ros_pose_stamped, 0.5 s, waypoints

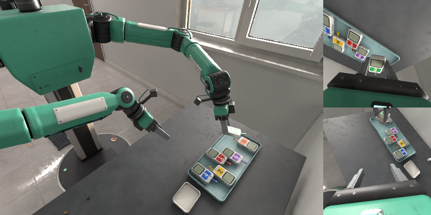R 580 163 111, 44 47 -77, 89 -36 29, 80. L 739 385 82, 38 2 -92, -36 92 -13, 44. Camera 902 -141 589, -57 53 -63, 70 72 -2
right_pose: {position: {x: 0.5800, y: 0.1634, z: 0.1111}, orientation: {x: -0.752, y: -0.564, z: -0.336, w: 0.057}}
right_gripper: {position: 0.0800}
left_pose: {position: {x: 0.7389, y: 0.3850, z: 0.0822}, orientation: {x: -0.194, y: 0.961, z: -0.028, w: 0.194}}
left_gripper: {position: 0.0439}

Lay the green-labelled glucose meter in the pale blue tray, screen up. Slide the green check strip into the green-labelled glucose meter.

right_pose: {position: {x: 0.5800, y: 0.1634, z: 0.1110}, orientation: {x: -0.752, y: -0.564, z: -0.336, w: 0.057}}
left_pose: {position: {x: 0.7459, y: 0.3826, z: 0.0552}, orientation: {x: -0.008, y: 0.981, z: 0.006, w: 0.194}}
left_gripper: {position: 0.0299}
